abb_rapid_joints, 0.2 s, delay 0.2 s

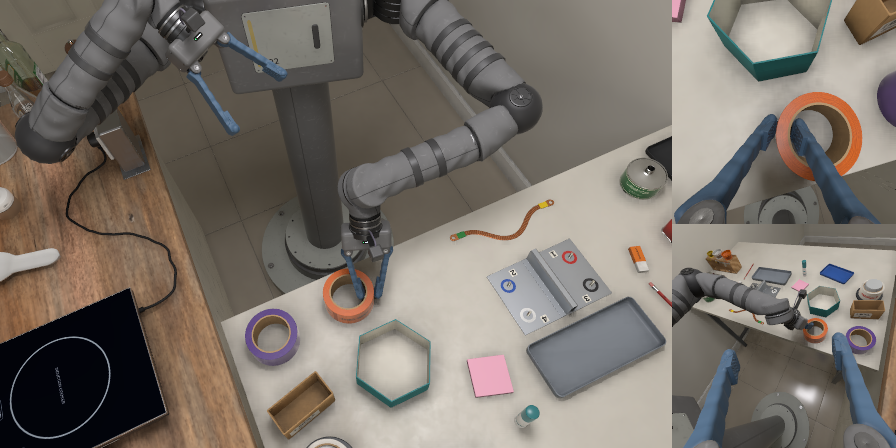R joints 86 41 -31 143 -123 114 16, 348 -67 413, 47 61 -64, 75 -66 -7, 124. L joints 80 34 -95 110 -157 90 51, 581 95 42, 49 -4 -87, -8 -100 0, 20. Camera 1026 42 1115, -50 0 -87, 12 99 -7
T_ROB_R: MoveAbsJ [86.3,40.7,-31.2,143.2,-122.6,114.4,16.5], vmax, fine, tool0;
T_ROB_R: g_MoveTo 124.0;
T_ROB_L: MoveAbsJ [79.6,33.9,-94.7,110.0,-157.3,90.0,51.4], vmax, fine, tool0;
T_ROB_L: g_MoveTo 19.8;

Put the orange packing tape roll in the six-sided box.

T_ROB_L: MoveAbsJ [80.0,34.0,-94.6,110.2,-157.0,90.3,51.2], vmax, fine, tool0;
T_ROB_L: g_MoveTo 0.0;
